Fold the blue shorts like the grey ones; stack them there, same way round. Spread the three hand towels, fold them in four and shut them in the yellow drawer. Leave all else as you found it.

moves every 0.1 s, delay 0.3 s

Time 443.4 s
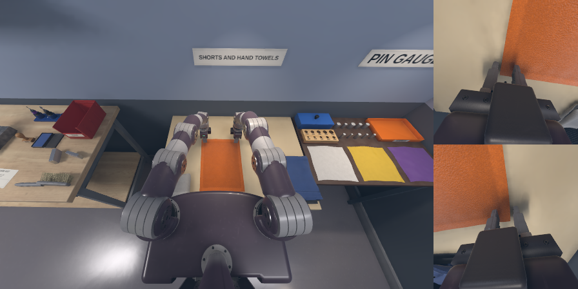C558 R538716398500600500500500600033e542614344 L482716399500600500500500400033e470620342 E500558

R500505498 L499505498
R500505499 L499505498
R500505499 L500504498
R500498498 L500498498
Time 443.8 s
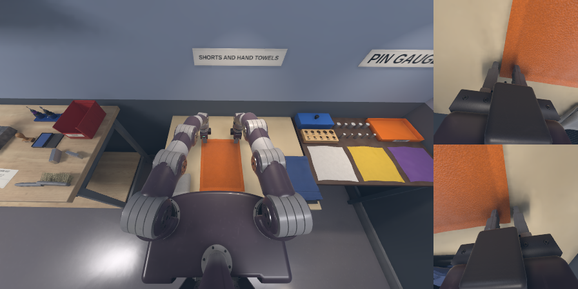C558 R538718398500600500500500600033e542616344 L482718399500600500500500400033e470622342 E500558

hold
hold
R500499499
hold
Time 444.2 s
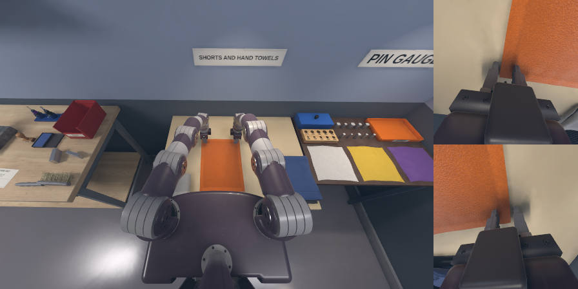C558 R538718399500600500500500600033e542618344 L482718399500600499500499400033e470624342 E500558

hold
hold
R499500499
L500500498
R500501498
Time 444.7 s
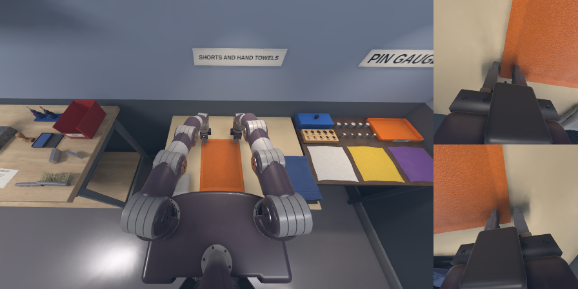C558 R538718398500600500500500600033e542617344 L482718399500600500500500400033e470623342 E500558

R500501498500500500494 L499500499501500500494
hold
hold
hold
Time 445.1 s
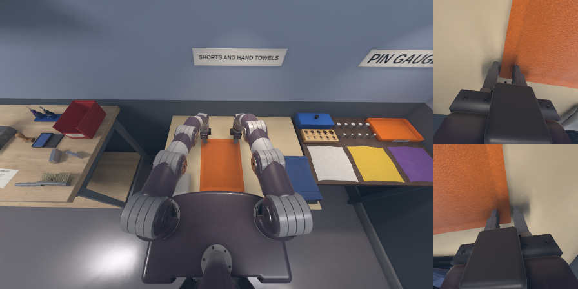C558 R538719398500600500500500600033e542618344 L482718399500600500500500400033e470623342 E500558

R501500499501500500490 L499500498500500500490
R501501499501500500490 L499500498500500500490
hold
R500500499
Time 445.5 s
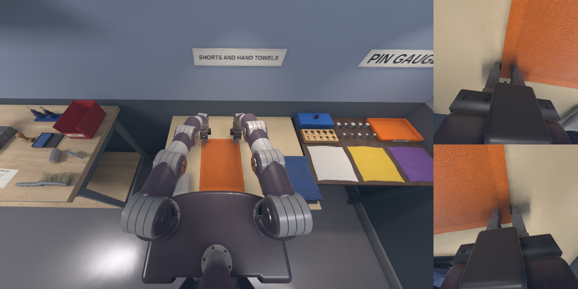C558 R537719398500600500500500600018e542618344 L482718399500600500500500400017e470623342 E500558

R500500499500500499493 L499501498500500500493
hold
R501501498500500500500 L499500499500500500494
hold
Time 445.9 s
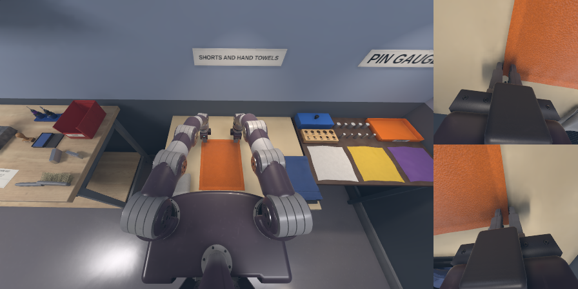C558 R538719399500600500500500600015e542618344 L482718399500600500500500400017e470623342 E500558

L499501498500500500508
hold
L499500498
hold
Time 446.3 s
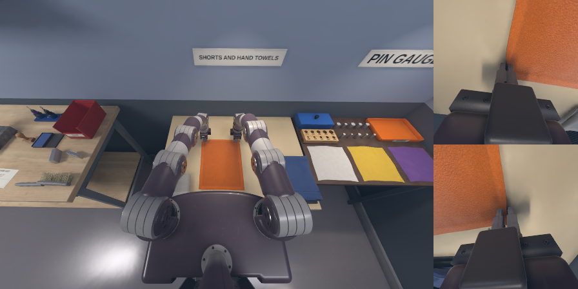C558 R538719399500600500500500600011e542618344 L482718399500600500500500400004e470623342 E500558

hold
R501500498
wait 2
R500501498
hold
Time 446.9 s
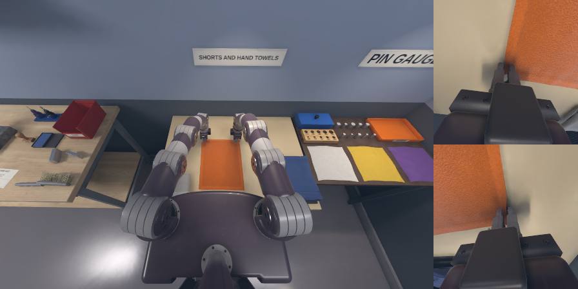C558 R538718399500600500500500600011e542618344 L482718399500600500500500400012e470623342 E500558

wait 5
L500501498
hold
L500500498
hold
hold
hold
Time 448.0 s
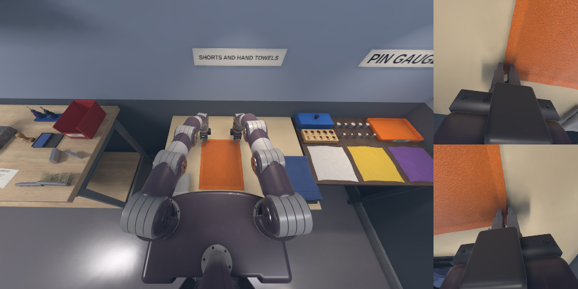C558 R538719399500600500500500600011e542618344 L482718399500600500500500400012e470623342 E500558

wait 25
R501500498500500500495 L499500498500500500494
R501500498500500500495 L499500498500500500494
R501501499 L499500498500500500495
hold
hold
hold
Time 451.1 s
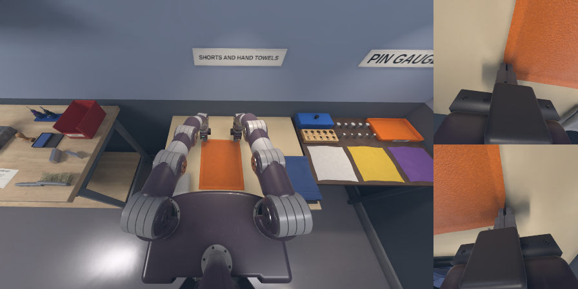C558 R538718399500600501500499600004e542617344 L482718399500600500500500400003e470623342 E500558

hold
R501500498
hold
hold
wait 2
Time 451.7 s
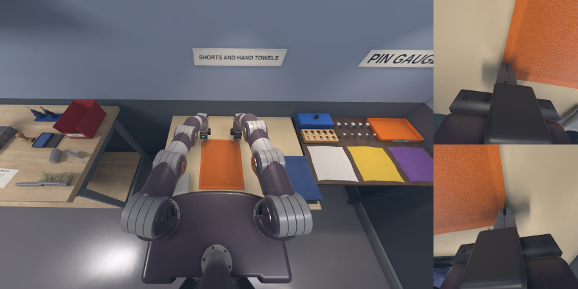C558 R538718399500600500500500600004e542618344 L481718399500600500500500400001e470623342 E500558

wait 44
L500491497
L500484496
R500501498 L501486497
R500501498
L500498499500501500500
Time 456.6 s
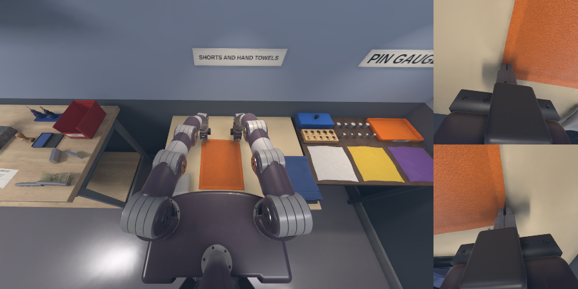C558 R538718399500600500500500600004e542617344 L481717399500600500500500400001e470621342 E500558

hold
hold
hold
hold
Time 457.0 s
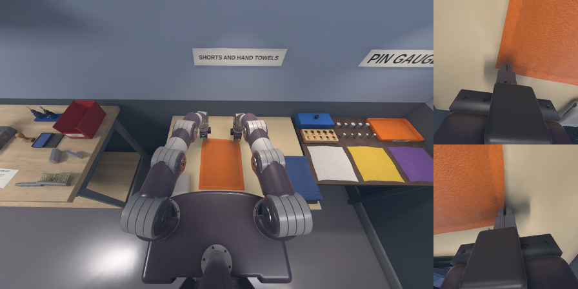C558 R538718399500600500500500600004e542618344 L482714398500600500500500400001e471616343 E500558

hold
L500499500
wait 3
L503500499500499500529
L505502500500499500531
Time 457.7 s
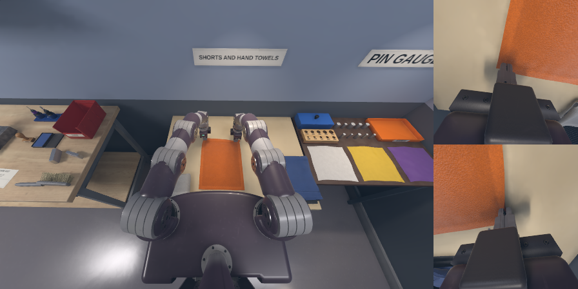C558 R538718399500600500500500600004e542618344 L482714399500600500499500400001e470617343 E500558

L504504500
L501505499
L500503499500500500500
hold
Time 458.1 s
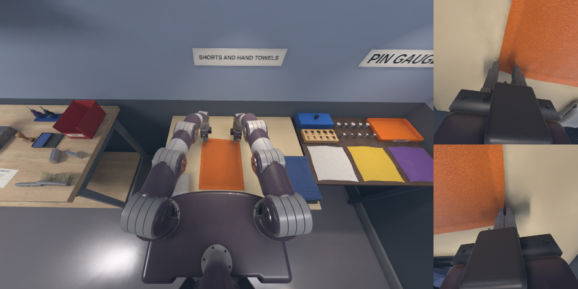C558 R538718399500600500500500600004e542618344 L483715399500600500500500400032e471618342 E500558

hold
hold
L500500499
L500502499
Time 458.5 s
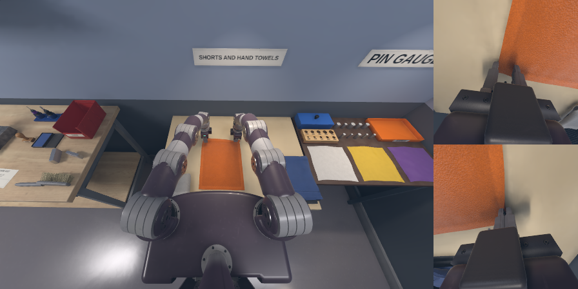C558 R538718399500600500500500600004e542618344 L483716399500600500500500400032e471621342 E500558

L500504498
L499505498
L500505499
L500505498
R500499499 L500499498
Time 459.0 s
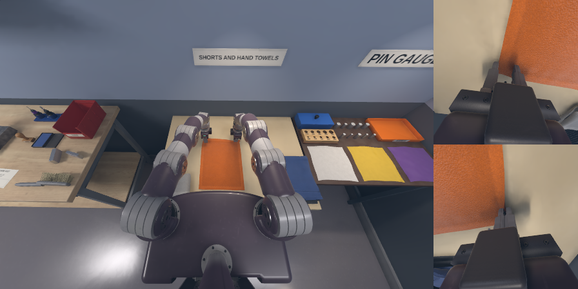C558 R538718399500600500500500600004e542618344 L483718399500600500500500400032e471623342 E500558

hold
hold
hold
hold
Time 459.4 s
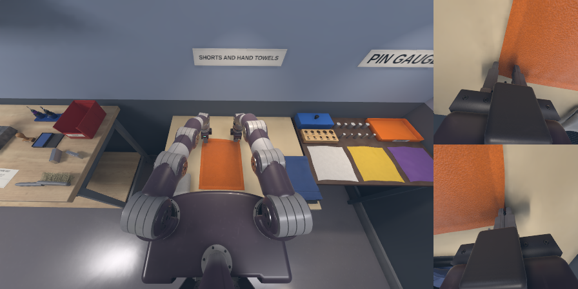C558 R538718399500600500500500600004e542618344 L483718400500600500500500400032e471625342 E500558

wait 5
L500500498500500500490
L499501498500500500490
L499500498500500500503
hold
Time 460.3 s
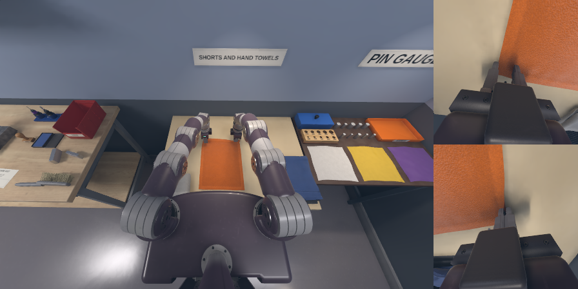C558 R538718399500600500500500600004e542618344 L483718399500600500500500400032e471625341 E500558

L499501498500500500490
L499501498500500500490
L499500498
L499500498500500500503
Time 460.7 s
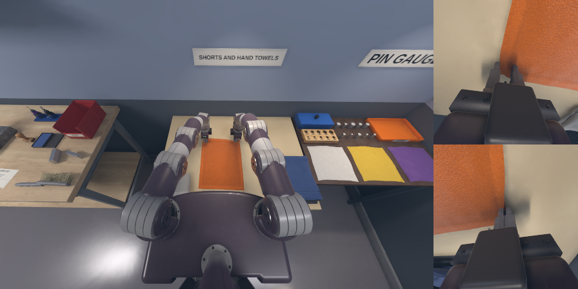C558 R538718399500600500500500600004e542618344 L483718399500600499500499400026e471625341 E500558

L499501498500500500495
hold
hold
hold
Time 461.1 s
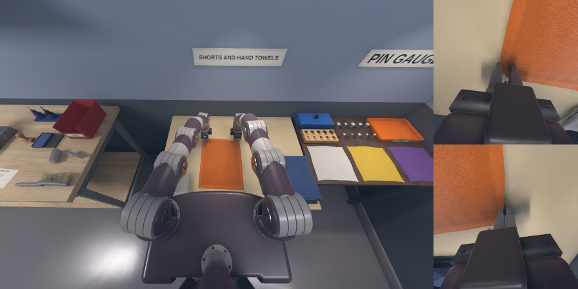C558 R538718399500600500500500600004e542618344 L483718400500600499500499400019e471626341 E500558

L499501497500500500494
L499501497501500500494
L499501497
hold
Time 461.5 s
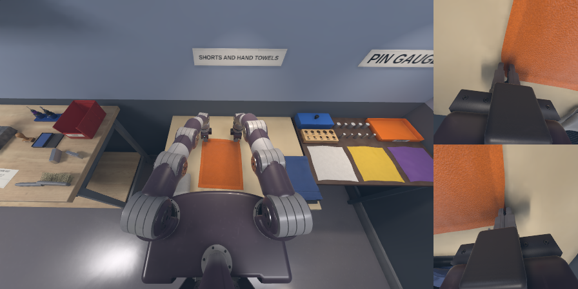C558 R538718399500600500500500600004e542618344 L483718400500600499500499400011e471626341 E500558

hold
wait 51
L499495497499500500506
L499490497499500500540
L501488497500500500540
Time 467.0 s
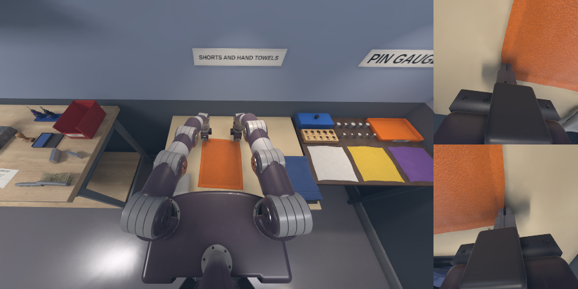C558 R538718399500600500500500600004e542618344 L483718400500600500500500400001e471624342 E500558

L503488495500500500515
L503491496
hold
L500499498
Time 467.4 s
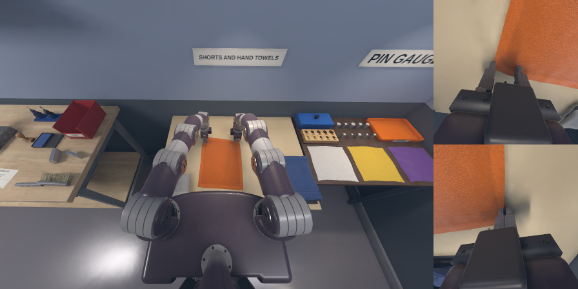C558 R538718398500600500500500600004e542617344 L483716399500600500500500400043e471620342 E500558

hold
L500500500500501500488
L503503506503501500500
L506506513505500500500
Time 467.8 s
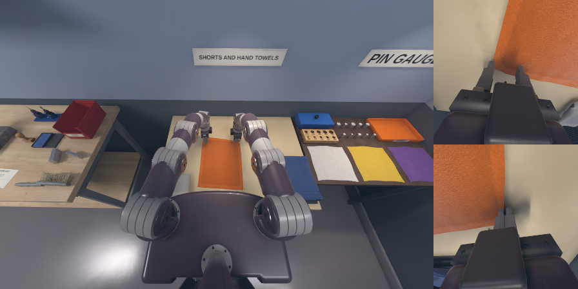C558 R538718399500600500500500600004e542617344 L484714398500600499500499400048e472617342 E500558

L505505510504500500500
hold
hold
hold
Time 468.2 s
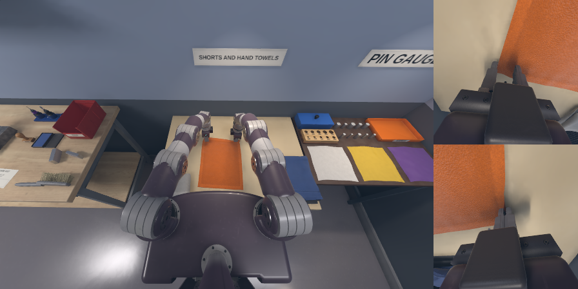C558 R538718399500600500500500600004e542617344 L485716402500600503500503400036e472622342 E500558

hold
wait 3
L499498497
hold
hold
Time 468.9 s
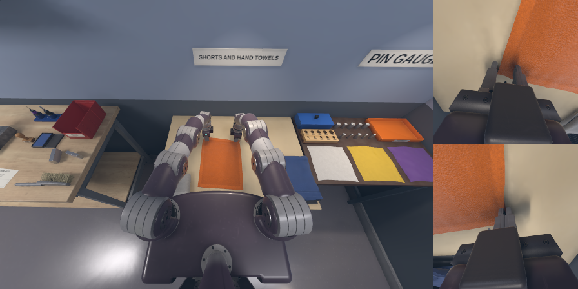C558 R538718399500600500500500600004e542617344 L485716403500600504500504400036e472624341 E500558

L500499498
hold
hold
L500501498
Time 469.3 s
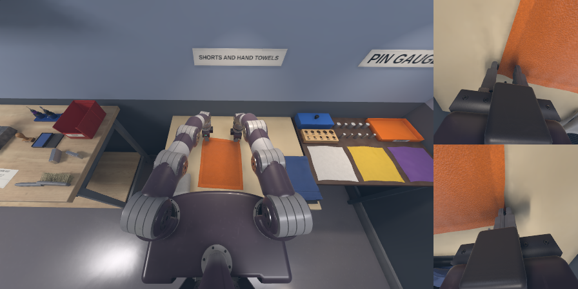C558 R538718399500600500500500600004e542617344 L485716402500600504500504400036e472623341 E500558

L500503498
L500504498
L499505498
L499505498
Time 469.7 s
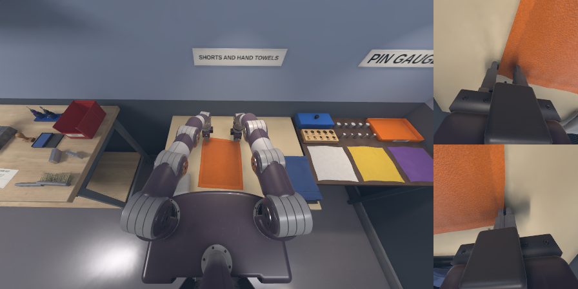C558 R538718399500600500500500600004e542617344 L485717402500600504500504400036e472623341 E500558

L499505498
R500499499 L499498498
L499498498
hold
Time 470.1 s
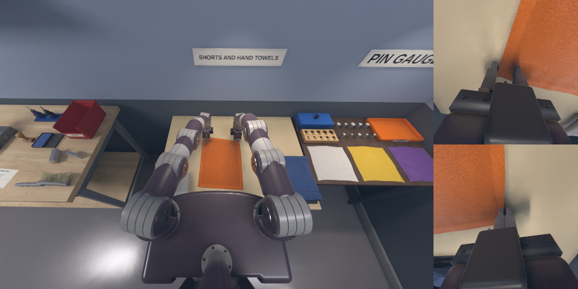C558 R538718399500600500500500600004e542617344 L485718403500600504500504400036e472627341 E500558

hold
L500499498
hold
L500499497
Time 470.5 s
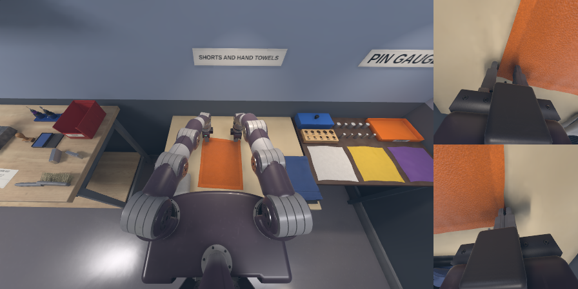C558 R538718399500600500500500600004e542618344 L485718402500600504500504400036e472627340 E500558

L500499495500500500500
L500500492499500500500
L499500489498500500500
L499500487497500500500
L499499486497499500500
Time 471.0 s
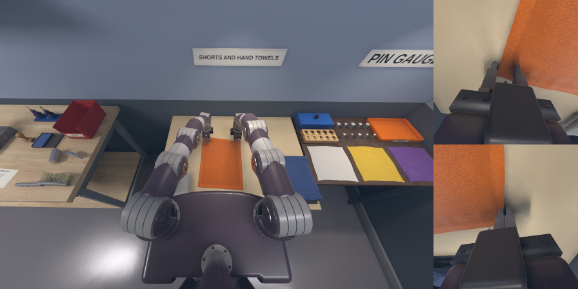C558 R538718399500600500500500600004e542617344 L485718402500600504500504400036e472625341 E500558

L499500486497499500500
L499500487497500500500
L499499488
L499499489498500500500
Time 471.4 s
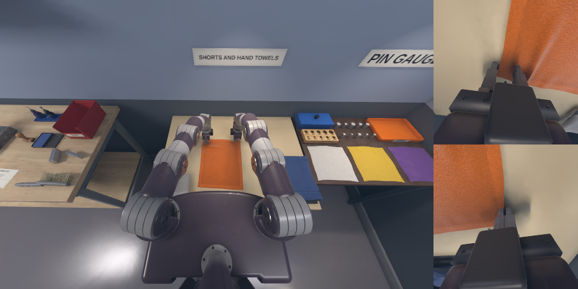C558 R538718399500600500500500600004e542617344 L485718397500600500500500400036e473621341 E500558

L499499492498500500500
hold
hold
hold
